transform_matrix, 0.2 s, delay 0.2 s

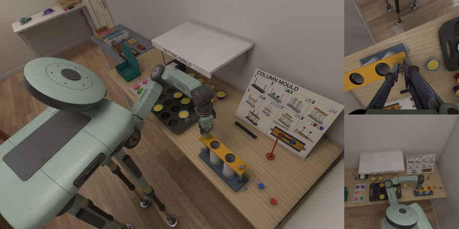R 412 -356 1019, 0 0 -100, 66 75 0, 12. Base. Camera -51 -628 1764, 49 48 -73, 54 -82 -18
matrix: -0.748 0.664 -0.002 0.412 0.664 0.748 -0.002 -0.356 0.000 -0.003 -1.000 1.019; gripper: 0.012
base: 0.000 0.000 0.000

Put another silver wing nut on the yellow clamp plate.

matrix: -0.748 0.663 -0.003 0.412 0.663 0.748 -0.004 -0.357 0.000 -0.004 -1.000 1.003; gripper: 0.000
